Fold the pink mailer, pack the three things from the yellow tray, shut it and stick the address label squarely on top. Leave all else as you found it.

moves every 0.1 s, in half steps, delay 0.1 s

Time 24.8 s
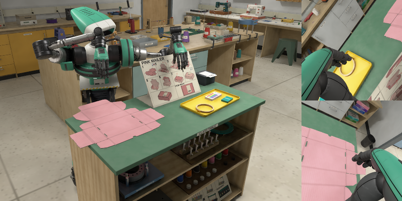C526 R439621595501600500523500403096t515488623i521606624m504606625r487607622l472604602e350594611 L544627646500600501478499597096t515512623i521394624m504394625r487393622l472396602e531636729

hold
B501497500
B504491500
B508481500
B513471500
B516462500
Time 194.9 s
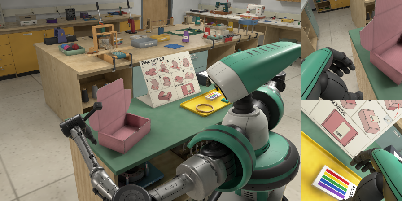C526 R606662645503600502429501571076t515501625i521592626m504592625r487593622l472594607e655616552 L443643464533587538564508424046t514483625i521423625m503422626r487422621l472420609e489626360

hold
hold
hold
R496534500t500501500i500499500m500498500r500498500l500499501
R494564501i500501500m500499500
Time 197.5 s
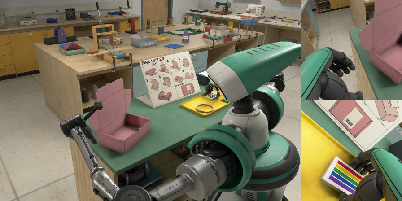C526 R605678646503600503429500570054t515513625i521583626m504582625r487582622l472583609e654618552 L444643463533587538564508424046t514483625i521423625m503422626r487422621l472420609e490625359

Rt501515498i500495499m500500499r500498500
Rt501516497i500493499m500497499r500498499
Rt500514498m500496499r500497499
Rt500515498i500491500m500494500l500498500
hold
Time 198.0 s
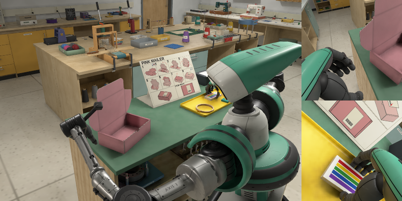C526 R605678646503600503429500570051t516517624i521583625m504583625r487581621l472581609e654618552 L444643463533587538564508424046t514483625i521423625m503422626r487422621l472420609e490625359

hold
R500498500m500495499
R500492500
R500484500
R500470500
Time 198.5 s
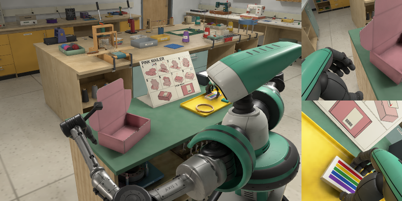C526 R605677646503600502429500570051t516516624i521582626m504582625r487581621l472579609e654618552 L444643463533587538564508424046t514483625i521423625m503422626r487422621l472420609e490625359

R500460500
R500470500
R500488498
R500498498
hold
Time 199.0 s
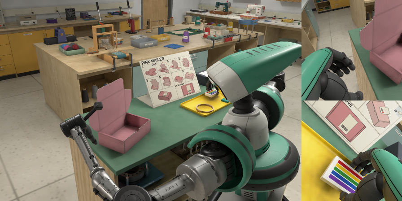C526 R605672645503600503429500570051t516516624i521582626m504582625r487581621l472579609e655617552 L444643463533587538564508424046t514483625i521423625m503422626r487422621l472420609e490625359

Rt499515497r501497500
R498486498
R495460495500498500500
R482442480500492500500
R459438457500482500500
R438448435500472500500
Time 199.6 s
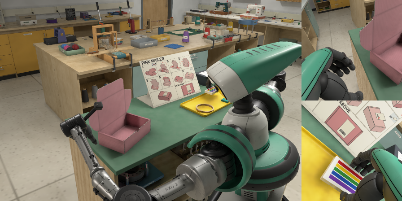C526 R603664643503600503427500568051t515516624i521582626m504582625r488581621l472579609e656614551 L444643463533587538564508424046t514483625i521423625m503422626r487422621l472420609e490625359

R427458424498466500500
R422470421498464500500
R418480423498466500500
R421488425498466500500
R419490427498464502500
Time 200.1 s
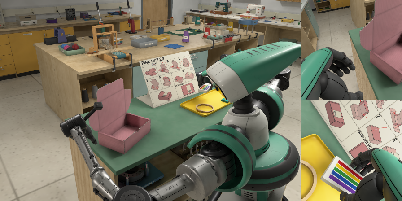C526 R584656624503600503410501545051t515516624i521582626m504582625r488581621l472579609e658612549 L444643463533587538564508424046t514483625i521423625m503422626r487422621l472420609e490625359

R419492427498462502500
R417492429498460500500
R417492429500460500500
R415492431500458500500
R417494431498458500500
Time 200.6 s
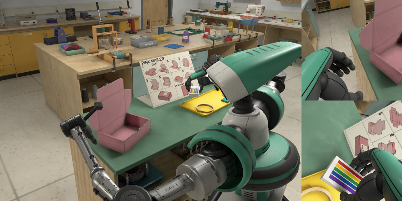C526 R564653606501600504401501512051t515516624i521582626m504582625r488581621l472579609e652620554 L444643463533587538564508424046t514483625i521423625m503422626r487422621l472420609e490625359

R418494433498458500500
R418494433498460502500e435550528
R418496433498460500500e426544525
R415496431500460500500
R415498431500460500500
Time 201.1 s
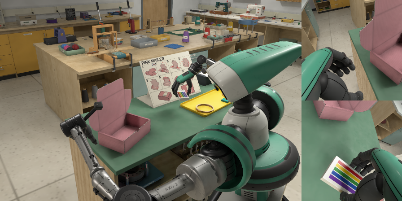C526 R544652589500600503403501477051t515516624i521582626m504582625r488581621l472579609e634632561 L444643463533587538564508424046t514483625i521423625m503422626r487422621l472420609e490625359

R413498430500460500500
R411496430498460500500
R411496428500462502500
R413498430500464502500
R413498430500468500500
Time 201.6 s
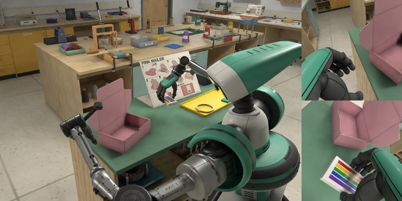C526 R522652571499600503416500445051t515516624i521582626m504582625r488581621l472579609e610639563 L444643463533587538564508424046t514483625i521423625m503422626r487422621l472420609e490625359

R413498428500470500500e406496489
R413500428500472500500
R411502428500474502500
R411506426500474502500
R410508424500476502500
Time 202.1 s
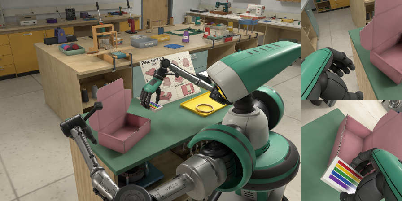C526 R499652553498600502433501426051t515516624i521582626m504582625r488581621l472579609e586638557 L444643463533587538564508424046t514483625i521423625m503422626r487422621l472420609e490625359

R413514428500476500500
R417516431500478502500
R433524445500482502500
R456536469500490502500
R478554488
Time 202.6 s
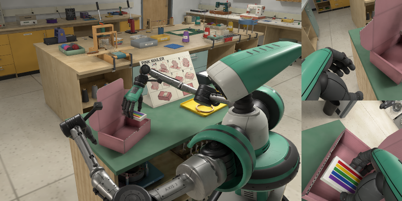C526 R480657536498600502448500415051t515516624i521582626m504582625r488581621l472579609e567635546 L443643463533587538564508424046t514483625i521423625m503422626r487422621l472420609e490625359

R492574499e506528497
R498582502e510532501
R500576502
R502560500
R502538500
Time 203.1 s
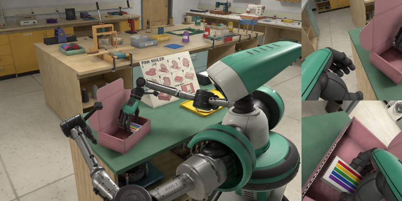C526 R478675536498600501448500414051t515516624i521582626m504582625r488581621l472579609e569643545 L444643463533587538564508424046t514483625i521423625m503422626r487422621l472420609e490625359

R502518502
R502506500
hold
R500500500
hold
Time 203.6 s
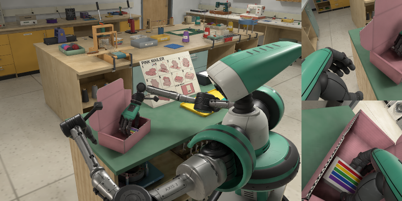C526 R478679536497600501448500415051t515516624i521582626m504582625r488581621l472579609e569644545 L444643463533587538564508424046t514483625i521423625m503422626r487422621l472420609e490625359

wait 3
Rt500512499i500494500m501496500r500498500
Rt500504500i500498500m500499500r500499500
Rt500499500i500501500m500501500r500501500l500501500
Rt500499500i500501500l500502500
Rt500499500i500502500m500502500r500502500l500503500
Rt500498500i500503500m500503500r500503500l500503500
Rt500496500i500504500m500504500r500504500l500504500
Rt500497500m500502500
Rt500496500i500500499l500504500
Ri500498500m500499500l500503500
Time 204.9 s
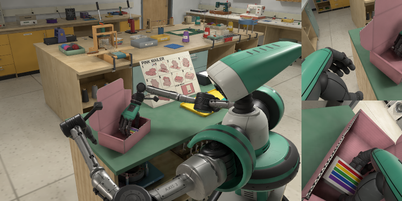C526 R478679536497600502448500415061t515510624i521587626m504586625r488586622l472586609e569644545 L444643463533587538564508424046t514483625i521423625m503422626r487422621l472420609e490625359

Rt500496500i500499500m500501500r500502500l500503500
Ri500501500
R500494500l500502500
R502472498
R502444498
R508416499
R514400500
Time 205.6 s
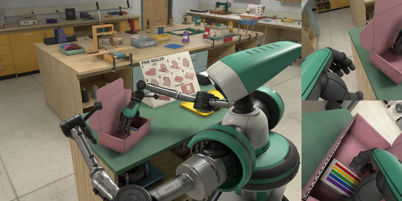C526 R478674536497600501448500415065t515507624i521587625m504587625r488588622l472590609e569642546 L444643463533587538564508424046t514483625i521423625m503422626r487422621l472420609e490625359

R529412505
R541436507
R556466514500504498500e546498533
R565482519500508498500
R575494523500514498500
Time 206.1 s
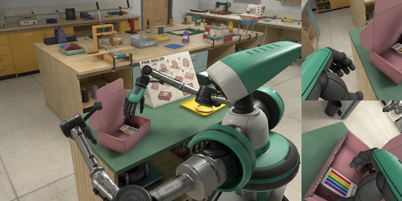C526 R488655538497600502447500415065t515507624i521587625m504587625r488588622l472590609e577638553 L443643463533586538564508424046t514483625i521423625m503422626r487422621l472420609e490625359

R584494526500520500500
R594494531498524500500
R601494536498528498500
R607494540498532498500
R610494541500534498500
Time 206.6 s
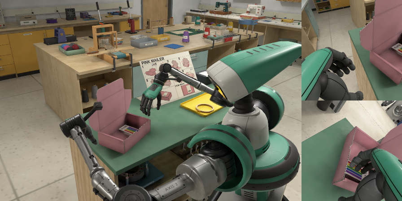C526 R510654546498600503431500427065t515507624i521587625m504587625r488588622l472590609e603642561 L444643463533586538564508424046t514483625i521423625m503422626r487422621l472420609e490625359

R612496543500536498500
R612496545500538500500
R612496547498538500500e653442486
R614496547498538498500
R612496547500540498500
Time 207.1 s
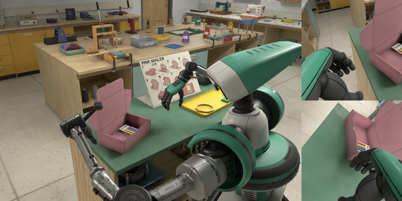C526 R538653557498600503412500453065t515507624i521587625m504587625r488588622l472590609e640631559 L444643463533586538564508424046t514483625i521423625m503422626r487422621l472420609e490625359

R610496547500540498500e638356423
R611496549500542500500e610366408
R611496553500542500500e589394401
R611498553500540500500
R609498556500540498500
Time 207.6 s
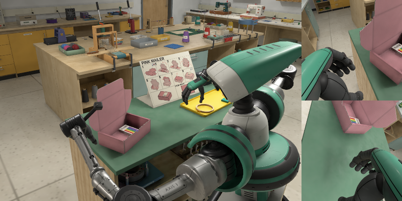C526 R562652568499600503401500483065t515507624i521587625m504587625r488588622l472590609e664605543 L444643463533586538564509424046t514483625i521423625m503422626r487422621l472420609e490625359

R610498557500540498500
R607498556500538498500
R601498556500536500500
R595498557500534500500
R588502560502532498500
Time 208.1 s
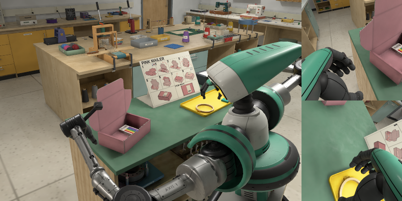C526 R591652584500600503402500519065t515507624i521587625m504587625r488588622l472590609e676596521 L444643463533586538564509424046t514483625i521423625m503422626r487422621l472420609e490625359

R580504561502528498500
R573508570500526498500
R568512579500526498500e492498517
R561520589500528498500e485500530
R558524596502528498500e483506540
